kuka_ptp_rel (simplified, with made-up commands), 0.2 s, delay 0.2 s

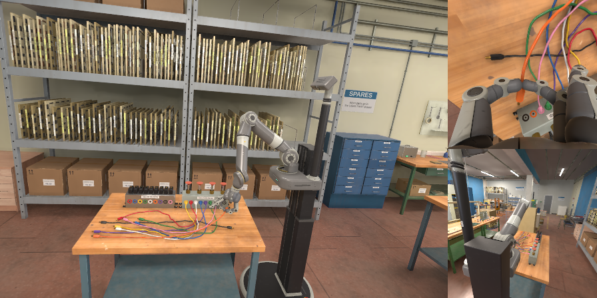R joints 12 48 36 128 93 -44 -43, 506 100 111, 26 -16 -95, 89 -33 30, 0, tips 0 -13 159, 30 104 173, 0 9 161, -30 95 176. Torso joints 979. Base. Camera 830 1588 925, -18 -95 -24, -98 16 8

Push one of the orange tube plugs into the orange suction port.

PTP_REL {A1 7.69, A2 2.18, A3 -1.54, A4 1.55, A5 -14.59, A6 2.10, A7 -2.12}
